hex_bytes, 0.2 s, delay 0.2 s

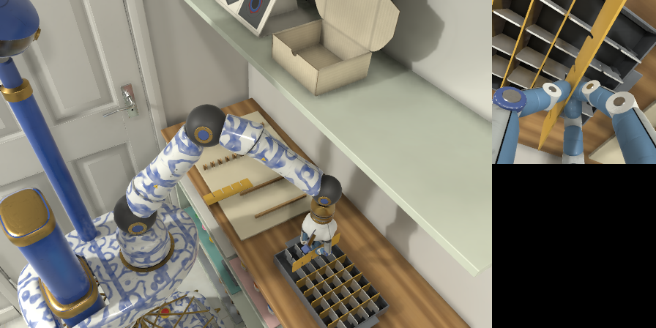R 184 1019 655, 0 100 1, -50 0 86, 0, tips 0 -12 145, 4 1 146, -6 2 146. Base. Camera 1126, -1 72 70, 100 1 0

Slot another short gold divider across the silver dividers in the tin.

8058118147BD813884F23800800800800800800800800800800800800
